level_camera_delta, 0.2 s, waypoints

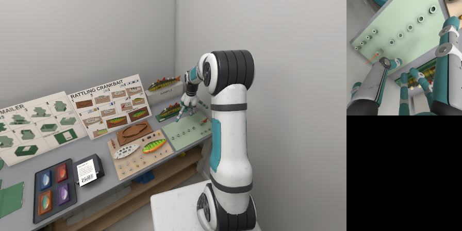R 99 698 637, 0 100 0, -49 0 87, 27, tips 0 -22 149, 109 -35 133, 13 17 149, -13 17 149, -111 -36 131. Base. Camera 814, 0 76 65, 100 0 0

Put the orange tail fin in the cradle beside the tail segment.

R500500500500499500610t500441500i480506512m536550500r464550500l522508514 B501500500
